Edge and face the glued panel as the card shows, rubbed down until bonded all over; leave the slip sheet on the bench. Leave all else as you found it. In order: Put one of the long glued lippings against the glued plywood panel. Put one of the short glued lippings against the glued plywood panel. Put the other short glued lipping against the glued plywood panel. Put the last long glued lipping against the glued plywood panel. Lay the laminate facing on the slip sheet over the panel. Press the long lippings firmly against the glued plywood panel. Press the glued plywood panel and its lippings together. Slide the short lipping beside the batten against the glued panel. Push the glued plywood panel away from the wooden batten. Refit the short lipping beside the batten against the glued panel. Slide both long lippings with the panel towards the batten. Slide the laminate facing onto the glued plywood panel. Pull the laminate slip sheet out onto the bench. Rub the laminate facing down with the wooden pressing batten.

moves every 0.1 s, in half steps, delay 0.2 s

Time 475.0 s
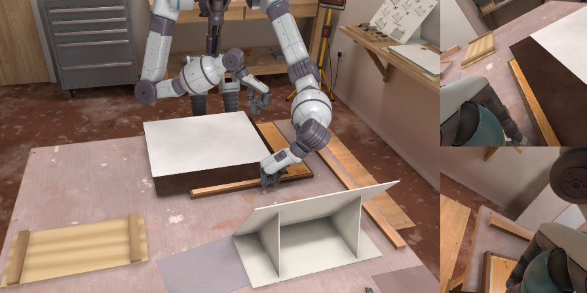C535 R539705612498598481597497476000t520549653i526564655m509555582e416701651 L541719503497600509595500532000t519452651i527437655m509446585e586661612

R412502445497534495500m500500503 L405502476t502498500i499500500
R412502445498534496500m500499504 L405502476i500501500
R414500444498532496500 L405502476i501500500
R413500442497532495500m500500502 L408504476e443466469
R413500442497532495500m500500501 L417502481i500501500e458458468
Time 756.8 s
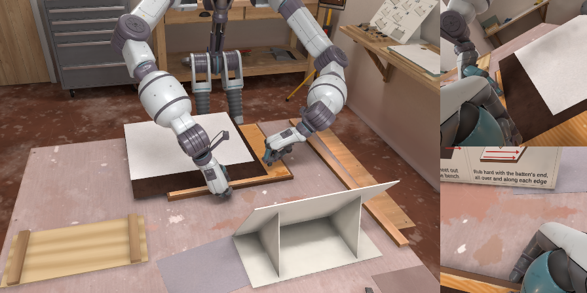C535 R511721507534571561519559421006t521540653i523577655m509554593e423610572 L547714529484599502594514531000t530446600i526440654m508446593e621658636

L473512505
L485516506
L491516505
L493516504e500502500
Ri500499499 L494514501
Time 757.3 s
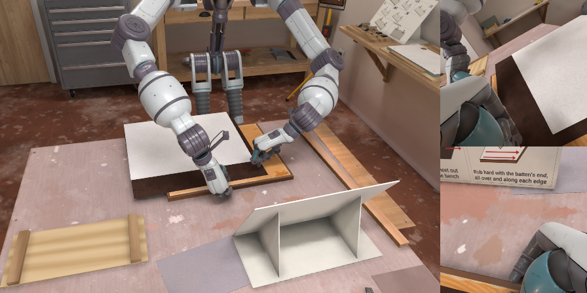C535 R511721507534571561519559421005t521540653i523576655m509554593e423610572 L540717531484599502594514531000t530446600i526440654m508446593e619660636

L497512499
L500510500
L501508502
hold
hold
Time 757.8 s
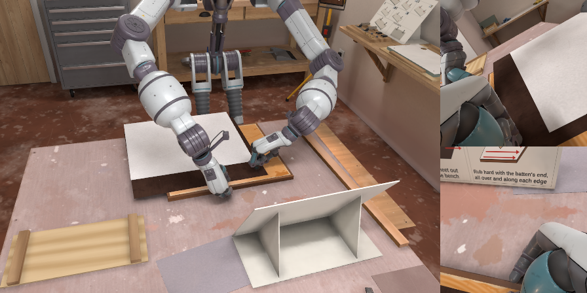C535 R511721507534571561519559421006t521540653i524577655m509554593e423610571 L539720531484599502594515531000t530446600i526440654m508446593e618661636

L500506500
L500512500
Ri500498500 L500518500
L501520502
L503522501
hold
